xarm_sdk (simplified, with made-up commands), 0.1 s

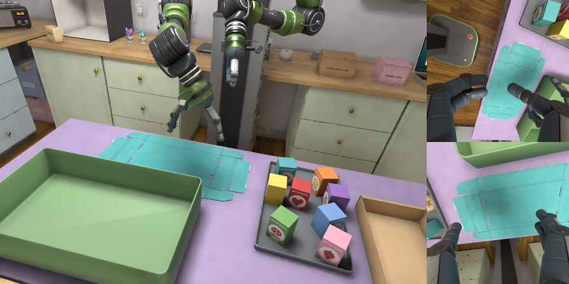R 576 27 161, -1 0 -100, -1 -100 0, 126, tips 0 -74 146, 12 73 147, -12 73 147. L 383 81 233, 12 5 -99, 96 25 12, 29, tips 0 24 130, 12 -23 130, -12 -23 130. Base. Camera 1199 240 577, -80 -20 -57, -29 96 6
right.set_servo_cartesian([575.9, 27.5, 161.3, -179.8, 0.3, -0.4])
right.set_gripper_position(850)
right.move_thumb(0.0, -73.8, 145.6)
right.move_index(11.5, 72.5, 146.8)
right.move_middle(-11.5, 72.5, 146.8)
left.set_servo_cartesian([382.9, 81.1, 232.9, 172.8, -1.2, 104.8])
left.set_gripper_position(199)
left.move_thumb(0.0, 23.6, 129.6)
left.move_index(11.5, -23.1, 130.5)
left.move_middle(-11.5, -23.0, 130.5)
base.move(0.0, 0.0, 0.0)

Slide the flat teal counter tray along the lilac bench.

right.set_servo_cartesian([576.2, 27.3, 161.1, -179.8, 0.3, -0.3])
right.move_index(11.5, 72.6, 146.8)
right.move_middle(-11.5, 72.6, 146.8)
left.set_servo_cartesian([361.0, 68.7, 237.5, 171.8, 0.3, 90.3])
left.move_thumb(0.0, 23.8, 129.7)
left.move_index(11.5, -23.5, 131.0)
left.move_middle(-11.5, -22.5, 131.0)
